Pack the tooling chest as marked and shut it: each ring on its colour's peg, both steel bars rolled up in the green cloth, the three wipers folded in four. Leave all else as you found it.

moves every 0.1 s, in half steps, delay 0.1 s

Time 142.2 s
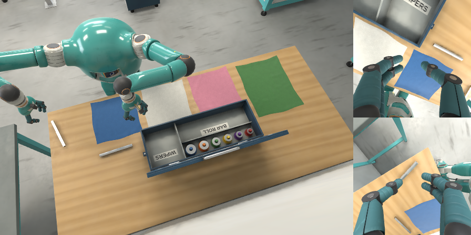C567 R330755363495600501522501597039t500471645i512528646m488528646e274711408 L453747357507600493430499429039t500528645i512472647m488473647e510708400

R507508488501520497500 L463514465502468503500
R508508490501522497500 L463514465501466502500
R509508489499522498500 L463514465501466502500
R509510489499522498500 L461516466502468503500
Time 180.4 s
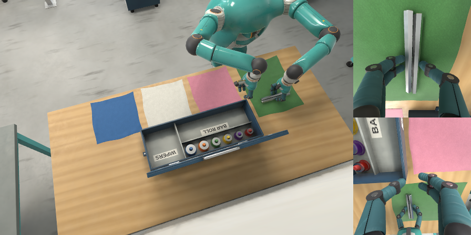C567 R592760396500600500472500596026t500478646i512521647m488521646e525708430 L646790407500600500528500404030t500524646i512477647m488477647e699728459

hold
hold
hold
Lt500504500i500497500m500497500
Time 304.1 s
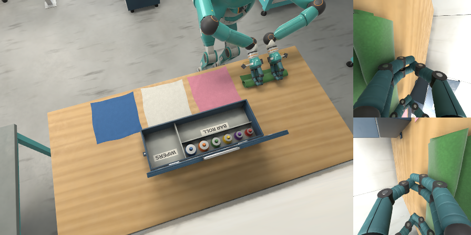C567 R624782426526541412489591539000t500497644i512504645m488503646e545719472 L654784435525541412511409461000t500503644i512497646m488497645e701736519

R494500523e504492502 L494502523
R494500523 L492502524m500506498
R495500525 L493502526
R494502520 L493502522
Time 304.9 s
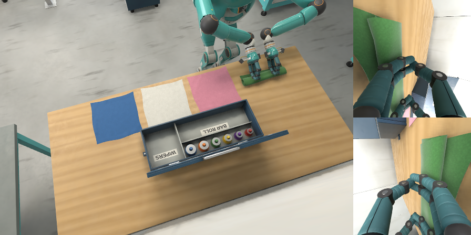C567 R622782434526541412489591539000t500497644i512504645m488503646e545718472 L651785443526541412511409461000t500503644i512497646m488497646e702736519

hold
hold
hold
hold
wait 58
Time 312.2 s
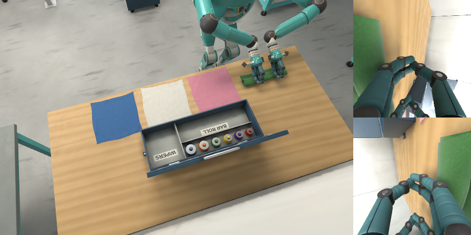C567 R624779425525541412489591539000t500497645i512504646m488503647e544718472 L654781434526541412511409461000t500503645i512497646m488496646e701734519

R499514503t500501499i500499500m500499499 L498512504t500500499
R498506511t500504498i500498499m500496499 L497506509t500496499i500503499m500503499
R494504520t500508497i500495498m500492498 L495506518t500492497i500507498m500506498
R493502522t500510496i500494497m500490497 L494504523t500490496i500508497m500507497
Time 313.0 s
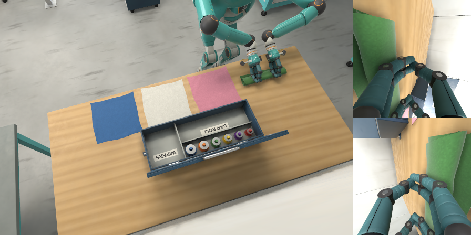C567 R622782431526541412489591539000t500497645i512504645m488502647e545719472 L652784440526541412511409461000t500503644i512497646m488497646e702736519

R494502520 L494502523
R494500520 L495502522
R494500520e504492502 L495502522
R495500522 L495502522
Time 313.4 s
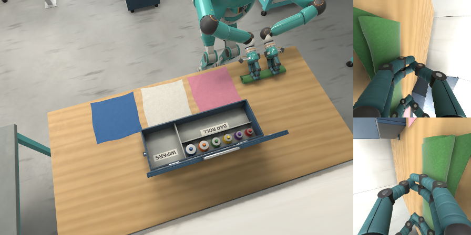C567 R621782436526541412489591539000t500497645i512504645m488502646e544718472 L651784445526541412511409461000t500503645i512497646m488497646e702736519

R494500523 L494502523
R494500523 L494502520
R494500520 L494502520
R497500517 L497500517
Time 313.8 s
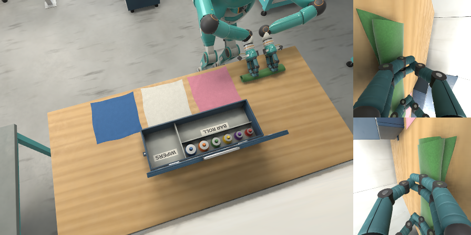C567 R620782441526541412489591539000t500497645i512504645m488502646e545718472 L649785450526541412511409461000t500503645i512497646m488497646e702737520

R498500511 L496500512
hold
L498500501
R500500500
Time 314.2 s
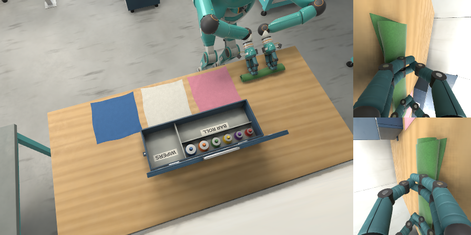C567 R619782443525541412489591539000t500497645i512504645m488502646e545718472 L649785452526541412511409461000t500503645i512497646m488497646e702737520

hold
hold
hold
hold
hold
hold
hold
Lm500507497
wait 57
R500490500 L500492500
R501480497 L500482500
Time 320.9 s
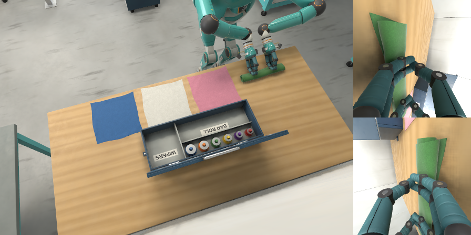C567 R619782443525541412489591539000t500497645i512504645m488502646e545718472 L649785452526541412511409461000t500503645i512497646m488497646e702737520

R504476488 L504474488e505478504
R506478477 L508476476e502478503
R510486465 L510486465e501486502
R510496457t500503498i500498499m500497498 L511496459t500498499i500502499m500501499e500496500
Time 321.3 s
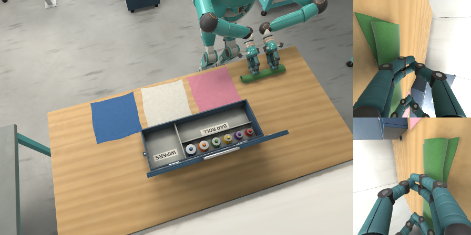C567 R620777439525541412489591539000t500497645i512504645m488502646e543715473 L650780448526541412511409461000t500503645i512497646m488497646e702733520

R510504457t500499500i500501501m500500499 L511504459t500501500i500501500m500499500e499502498
R509510463i500502501m500501500 L509508463t500502500i500499500e495506496
R507516478i500501500m500500499 L506514477t500501500
R503520493i500500499m500499499 L502520492t500499499i500501499m500501500
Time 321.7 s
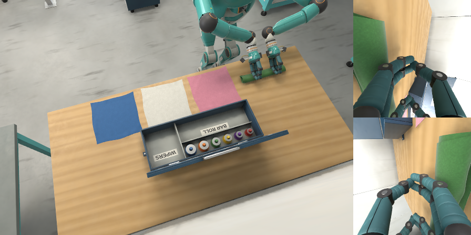C567 R622778431525541412489591539000t500496645i512505646m488504647e544717472 L652781440526541412511409461000t500505645i512496647m488496646e702734519

R500518500t500501499i500499499 L500518500t500498499
R499512503 L499512503i500502499
R497506509t500504499i500498500m500495499e503498501 L498508511t500493498i500505498m500505498
R495504518t500507497i500495498m500492497e504494502 L495504518t500489496i500508497m500508497
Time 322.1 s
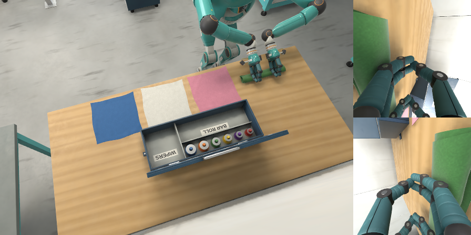C567 R623781431525541412489591539000t500496644i512505646m488504646e544719472 L652784440526541412511409461000t500504645i512496646m488496646e702736519

R494504520t500510496i500494498m500490497 L496504519
R494502520i500494497m500491496 L494504520t500490495m500507497e500496500
R494500520 L494502520t500490495i500508496m500507496
R494502520 L495502522
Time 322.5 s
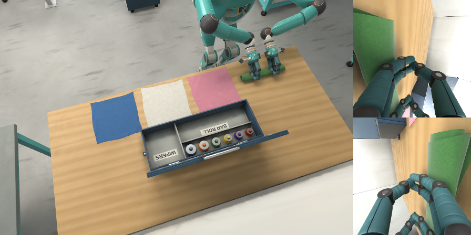C567 R621782435525541412489591539000t500498644i512504646m488502647e545718472 L651784444525541412511409461000t500502645i512497646m488497646e702736519

R494502520 L495504522
R494500520 L495502522
R494502520 L494502520m500507497
R494502520 L496502519
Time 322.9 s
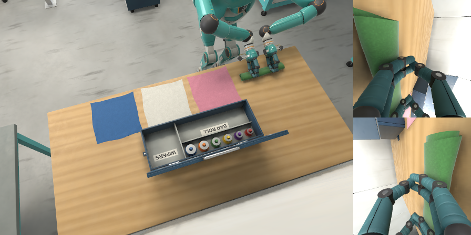C567 R620782440525541412489591539000t500497645i512503645m488502646e545718472 L649784449525541412511409461000t500502645i512497646m488497646e702736520

R497502517 L497502517
R498500511 L496502512
R499500506 L499502506
hold
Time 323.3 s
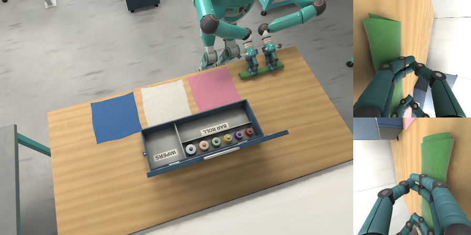C567 R619782443525541412488591539000t500498645i512503645m488502646e545718472 L648784452526541412511409461000t500502645i512498646m488497646e702737520

hold
hold
hold
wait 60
R500488500503500501500 L500488500501500502500
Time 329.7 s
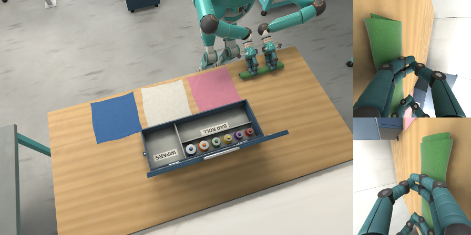C567 R619782443525541412489591539000t500498645i512504645m488502646e545718472 L649784452526541412511409461000t500502645i512498646m488497646e702737520

R500476500 L500476500504500502500
R500470500503500501500e490474507 L500468500
R500472500506500501500e491472508 L500472500503500501500
L500482500503500501500
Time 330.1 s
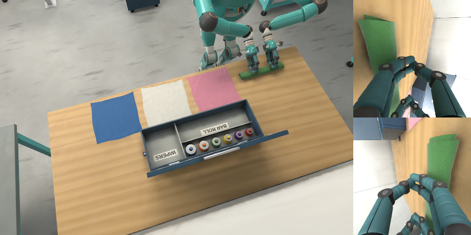C567 R619776443525544414488590542000t500498644i512504645m488502646e543713473 L649779452525543413512410459000t500502645i512497646m488497646e703733521

R500494500
R500500500t500499500i500501500m500500499 Lt500502500i500499500m500499500
Rt500498500i500502501m500501500 Lt500503500i500498500m500498500
hold
Rt500501499i500499500m500499499 Lt500500499i500501500m500501500
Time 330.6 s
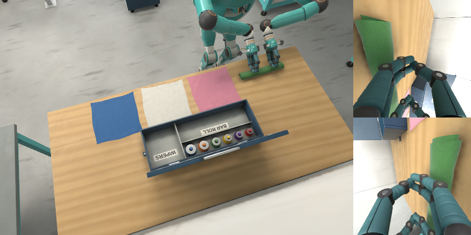C567 R619776443525544414488590542000t500496645i512505646m488503647e542713473 L648778452525544414512410458000t500504645i512496646m488496646e703733521

Lt500498499i500502499m500502499
Rt500501500i500499500
R500498500507500503500t500490502i500509502m500510502 L500498500508500502500t500509502i500491502m500491502
R498496501513500506500t500475503i500526502m500526503 L499496503515500505500t500528503i500474503m500474503e503476505
R498492504520500506500t500463502i500538501m500539501 L499490503522500505500t500539501i500462501m500462501
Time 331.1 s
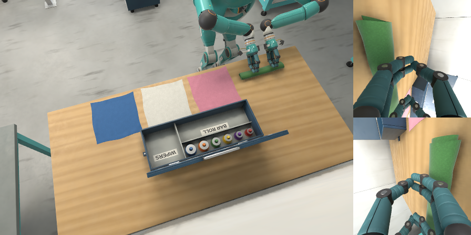C567 R619775443524549416486587547007t500488646i512512648m488511648e541711474 L649778453524549416514413453007t500513646i512489648m488489648e703730521

R498492504529500507500t500471500m500530499 L498490504529500507500i500470500m500470500
R499492503533502510500t500477498i500521498m500522498 L497490507533500510500t500520498i500478498m500478498
R499490503533502510500t500489498 L499490506533500510500
R499492506532500508500m500506499 L501490504532500508500
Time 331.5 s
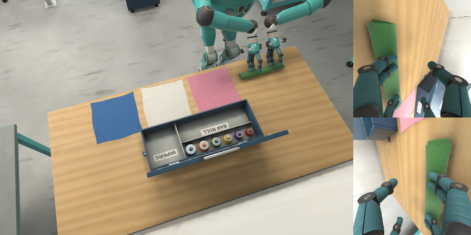C567 R618774444520567429481574565070t500456646i512544647m488543647e538707475 L648776454521567429519426435070t500545646i512457647m488457647e704725523

R498494504532500508500e491482508 L499492506532500508500i500497499m500497499
R499496503532500508500t500499500 L498494504533500510500t500501500
R501496502533500510500 L499496503533500510500e492484498
R499498503533500510500 L499500503532500508500
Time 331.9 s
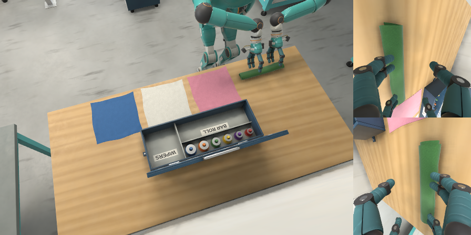C567 R618773446516582444477558578074t500454645i512545646m488546647e537705477 L648775455516582445523443421075t500546645i512455647m488455647e704722523

R499502503532500508500 L499502503532500508500
R498504501532500508500 L500504500533500510500
R500506500532500508500 L500504500533500510500
R500506500533500510500 L501508502532500508500
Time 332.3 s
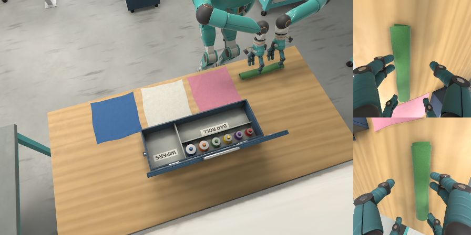C567 R618774446510593466474536590075t500453645i512545646m488546647e538706476 L647776456510594466526465410075t500547646i512455646m488454646e701721521

R500506500533500510500 L501506502532500508500
R500508500530500509500 L500508500530500509500
R500506500529500507500 L498508501530500509500
R500506500524502508500 L499506503526500507500
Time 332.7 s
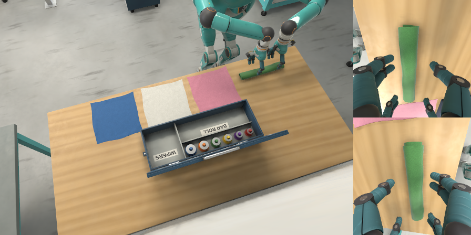C567 R618776447503599489472512595075t500453645i512545646m488546647e543710474 L647777457503599489528488405075t500547646i512455646m488454646e697723518

R501504502518502505500 L501504502518500505500
R501502502509500503500 L500502500509500503500
L500500500503500501500
R499500498500500500500 L500500500
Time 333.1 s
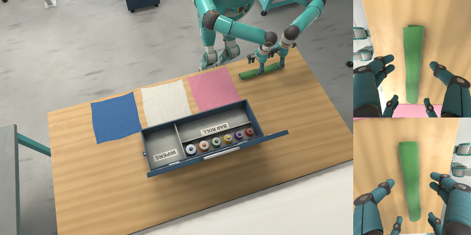C567 R618776448500600500472500596075t500453645i512545646m488546647e548713474 L647778457499600500528500404075t500547646i512455646m488454646e694725515

hold
hold
hold
R500508500 L500508500
R499518498 L501518497
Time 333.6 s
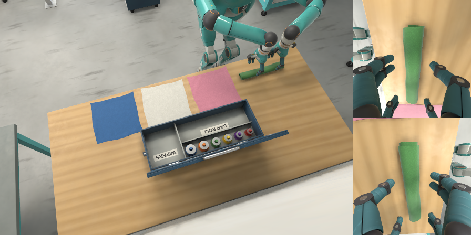C567 R618776448500600500472500596075t500453645i512545646m488546647e548713474 L647778457500600500528500404075t500547646i512455646m488454646e694725515

R501530497 L501530494
R502536496e503510498 L501536494
R501540497 L501542497
R501538497 L502540499
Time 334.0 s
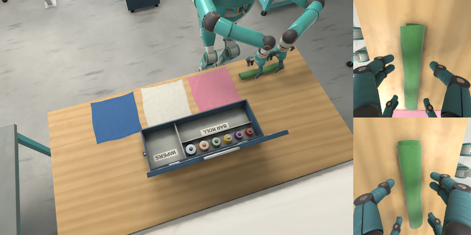C567 R618783447500600500472500596075t500453645i512545646m488546647e548715473 L647785457500600500528500404075t500547646i512455646m488454646e694727515

R500534500 L500532500
R500524500 L500522500
R500512500 L500512500
hold
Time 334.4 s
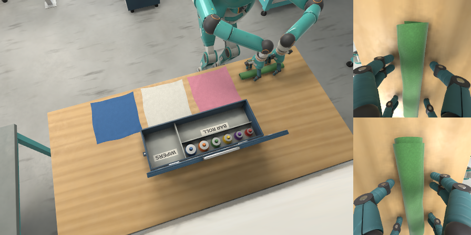C567 R618789447500600500472500596075t500453645i512545646m488546647e549718472 L647791456500600500528500404075t500547646i512455646m488454646e694731514

hold
R500500500t500505500i500495500m500495500 Lt500495500i500505500m500505500
hold
Rt500505500i500495500m500495500 Lt500495500i500505500m500505500
Rt500505500i500495500m500495500 Lt500495500i500505500m500505500
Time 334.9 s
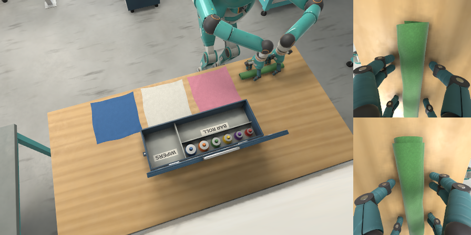C567 R618789447500600500472500596067t500457646i512542646m488542647e549719472 L647791457500600500528500404068t500543646i512458646m488458646e694731514

Rt500505500i500495500m500495500 Lt500495500i500505500m500505500
Rt500505500i500495500m500495500 Lt500495500i500505500m500505500
Rt500505500i500495500m500495500 Lt500495500i500505500m500505500
Rt500505500i500495500m500495500 Lt500495500i500505500m500505500
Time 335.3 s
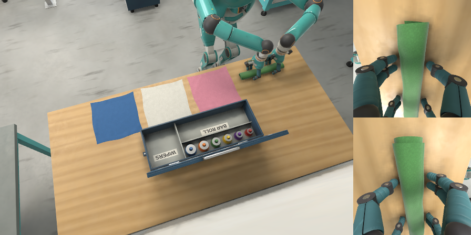C567 R618789447500600500472500596057t500463646i512537646m488537647e549719472 L647791457500600500528500404059t500537646i512462646m488462646e694731514

Rt500505500i500495500m500495500 Lt500495500i500505500m500505500
Rt500505500i500495500m500495500 Lt500495500i500505500m500505500
Rt500505500i500495500m500495500 Lt500495500i500505500m500505500
Rt500505500i500495500m500495500 Lt500495500i500505500m500505500
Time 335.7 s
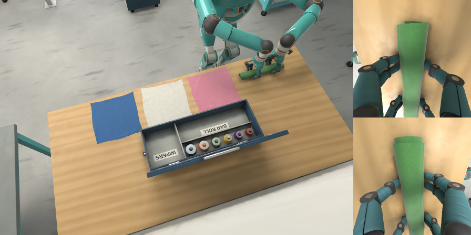C567 R618789447500600500472500596048t500467646i512532647m488533647e549719472 L647791457500600500528500404050t500533646i512466646m488466646e694731514

Rt500505500i500495500m500495500 Lt500495500i500505500m500505500
Rt500505500i500495500m500495500 Lt500495500i500505500m500505500
Rt500505500i500495500m500495500 Lt500495500i500505500m500505500
Rt500505500i500495500m500495500 Lt500494500i500505500m500504500
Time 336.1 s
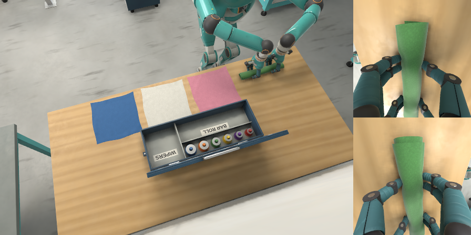C567 R618789447500600500472500596037t500473646i512526647m488528647e549719472 L647791457500600500528500404039t500527646i512471647m488471646e694731514

Rt500506500i500495500m500495500 Lt500494500m500505500
Rt500504500i500495500m500494500 Lt500494499i500505500
Rt500502499i500494500 Lt500498499i500506500m500505500
Rm500493500 Lm500506500
Ri500493499m500493499 Li500506499
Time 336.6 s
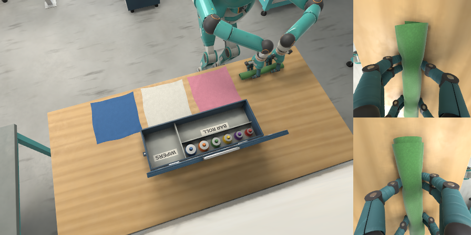C567 R618789447500600500472500596035t500472647i512524647m488526647e549719472 L647791457500600500528500404036t500526646i512472647m488473647e694731514

Rt500503499i500493499m500493499 Lt500498499i500507499m500506499
Rt500502499i500493499m500497499 Li500507499m500507499
Rt500505499i500496499m500495499 Lt500498499
Rt500514496i500490497m500490497 Lt500498499i500507499
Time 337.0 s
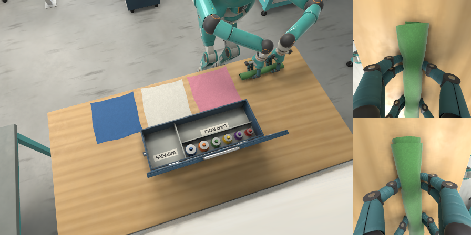C567 R618789447500600500472500596035t500470646i512522647m488523647e549719472 L647791457500600500528500404036t500528646i512474647m488476647e694731514

Rt500521493i500485494m500485495 Lt500498499m500506499
Rt500523492i500483494m500483494 Lt500498499i500507499m500506499
Lt500499499m500506499
Lm500506500
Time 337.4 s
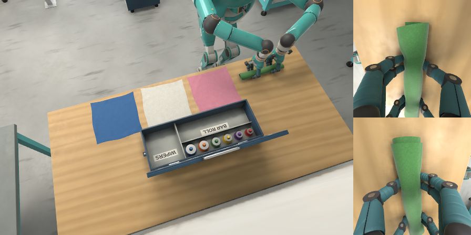C567 R618789447500600500472500596033t500472646i512522647m488522647e549719472 L647791457500600500528500404036t500529646i512476647m488477647e694731514

Lt500499500i500506500m500506500
Lt500499500i500506500m500506500
Lt500499500i500507499m500507499
Li500508499m500508499
Li500508499m500508499
Lt500498499i500508499m500508499
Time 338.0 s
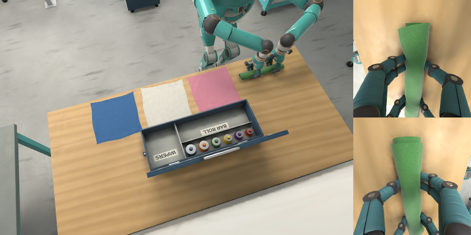C567 R618789447500600500472500596033t500472646i512522647m488522646e549719472 L647791457500600500528500404035t500532646i512480648m488480648e694731514

Lt500498500i500508499m500508499
Lt500498499i500509498m500509498
Lt500499499i500509498
Li500504498m500504498
Lt500490498i500509497m500509497
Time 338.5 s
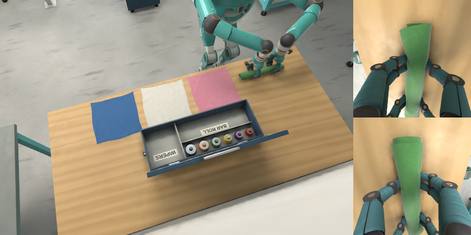C567 R618789447500600500473500596033t500472646i512522647m488522646e549719472 L647791457500600500528500404035t500536646i512483648m488484648e694731514

Lt500481496i500514495m500514495
L501502497t500476494i500518493m500518493
hold
hold
hold
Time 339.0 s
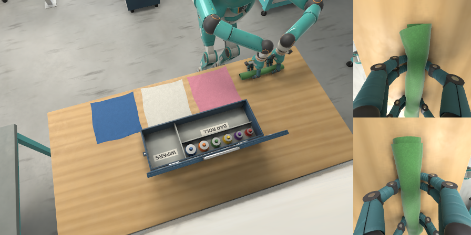C567 R618789447500600500473500596032t500472646i512522647m488522646e549719472 L647791457500600500528500404032t500533646i512484647m488484647e694731514

hold
hold
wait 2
R500498500 L501500497
R500496500 L501496497
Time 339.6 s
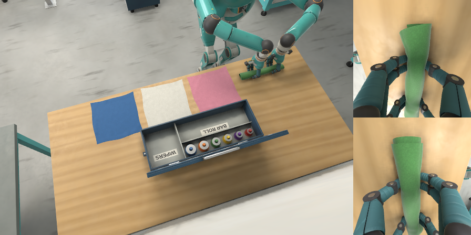C567 R618789447500600500473500596032t500472646i512522647m488522646e549719472 L647791457500600500528500404032t500533646i512484647m488484647e694731514

R502492499 L500490500
R500486500 L500486500
R500484500 L500484500
R500484500 L500484500
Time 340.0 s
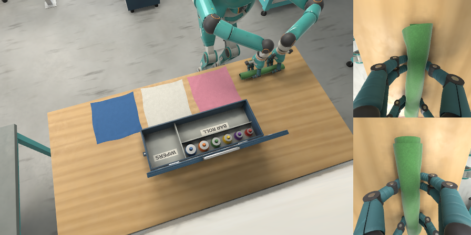C567 R618787447500600500472500596032t500472646i512522647m488521646e548718472 L647789456500600500528500404032t500533646i512484647m488484647e694730514

R500484500 L500484500
R500484500 L500484500i500516493m500517493
R500484500t500514495i500488496m500489497 L500486500t500484495i500513495m500514495
R500484500 L501486502
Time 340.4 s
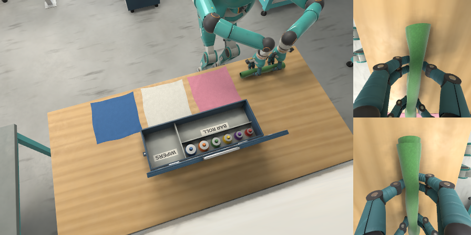C567 R618784447500600500472500596015t500482643i512515645m488515644e548716473 L647786456500600500528500404017t500525644i512491645m488491645e694729515

R501488502 L501486502i500513495
R500490500i500487495m500489496 L500488500i500514494m500514494
Rt500515494m500488496 Lt500483494
hold
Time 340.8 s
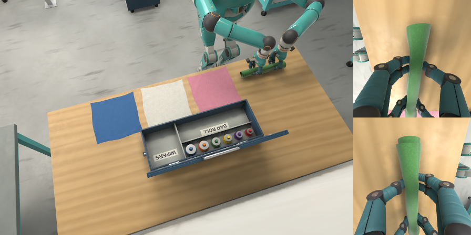C567 R618782446500600500472500596015t500482644i512514646m488514645e548715473 L647784456500600500528500404016t500524644i512492646m488492646e694728515

Lm500514494
hold
hold
hold
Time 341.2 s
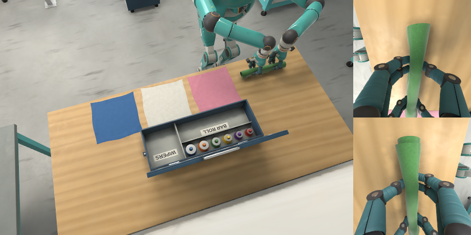C567 R618782446500600500472500596015t500482644i512514646m488514645e548715473 L647784456500600500528500404016t500524644i512492646m488492646e693728515

hold
Li500514494
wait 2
Lt500483494
hold
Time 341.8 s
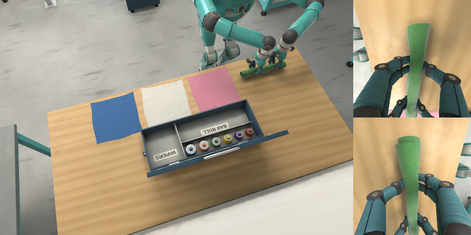C567 R618782446500600500472500596015t500482644i512514646m488514645e548715473 L647784456500600500528500404015t500525644i512492646m488492646e693728515

R501494502 L500494500
R501486502 L500486500
R500476500 L499476503
R500468500 L499468503
R498462501 L498462501
